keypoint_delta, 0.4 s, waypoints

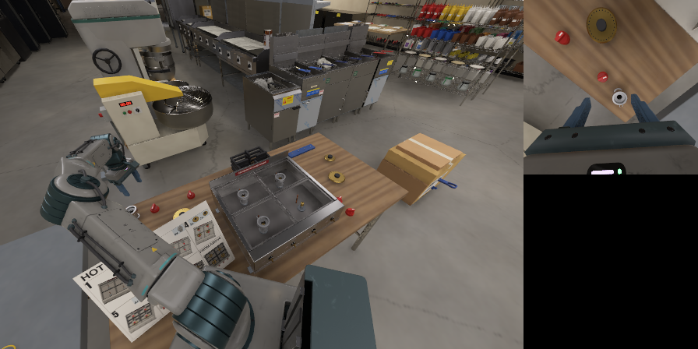R -569 642 583, 0 100 -1, -17 -1 -98, 74. Base. Head -78 44. Camera 858, 0 70 72, 100 0 0

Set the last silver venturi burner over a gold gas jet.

R427564483488500502509500499
